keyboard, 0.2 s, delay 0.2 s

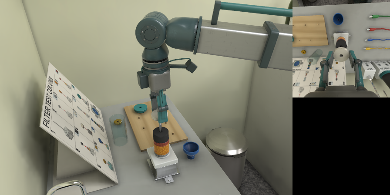R 6 388 568, 1 100 0, 28 0 -96, 44. Camera 600, -4 51 86, 100 8 0

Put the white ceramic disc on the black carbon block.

> f22 x12
